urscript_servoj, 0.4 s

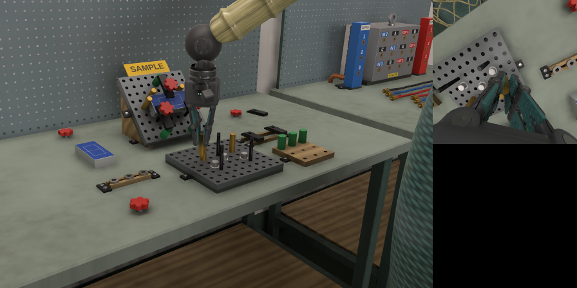R joints 141 -14 46 91 -25 -55 94, 634 265 103, 2 -2 -100, 57 82 0, 11. Torso joints 486. Base. Camera -300 753 489, 81 -46 -36, -48 -88 3
servoj([2.4666, -0.2406, 0.7978, 1.5888, -0.4315, -0.9516, 1.6464])
rq_move(230)
set_torso([0.486])
set_base([0.000, 0.000, 0.0000])

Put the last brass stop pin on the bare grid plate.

servoj([2.4618, -0.2360, 0.7980, 1.5910, -0.4297, -0.9463, 1.6433])
rq_move(255)
set_base([0.000, 0.000, -0.0001])
